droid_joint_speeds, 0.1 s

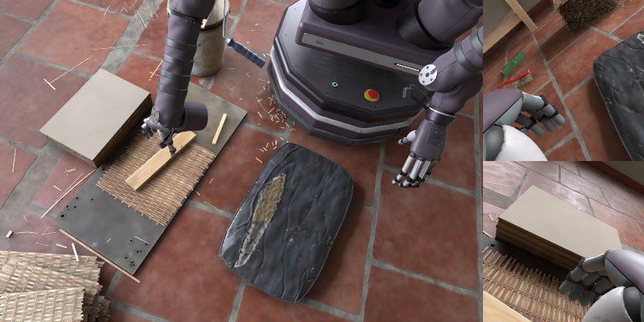R joints 39 66 10 72 89 -55 -35, 533 -540 106, 13 -5 -99, -35 -94 1, 91, tips 15 -11 140, 21 94 141, 4 95 141, -12 95 136, -27 98 121. L joints -14 37 -5 141 32 -38 -28, 433 162 268, 0 0 -100, -100 0 0, 114, tips 15 24 137, 21 -109 141, 4 -109 140, -13 -110 136, -28 -111 118. Torso joints 8. Camera 970 -200 1049, -44 -7 -89, -30 95 8

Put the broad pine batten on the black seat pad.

[0.00, 0.00, 0.00, 0.00, 0.00, 0.00, 0.00, 0.21, 0.000, 0.000, 0.000, 0.000, 0.000, 0.000, 0.000, 0.000, 0.000, 0.000, 0.000, 0.000, 0.000, 0.000, 0.000, 0.00, 0.00, 0.00, 0.00, 0.00, 0.00, 0.00, 0.00, 0.000, 0.000, 0.000, 0.000, 0.000, 0.000, 0.000, 0.000, 0.000, 0.000, 0.000, 0.000, 0.000, 0.000, 0.000, 0.000]
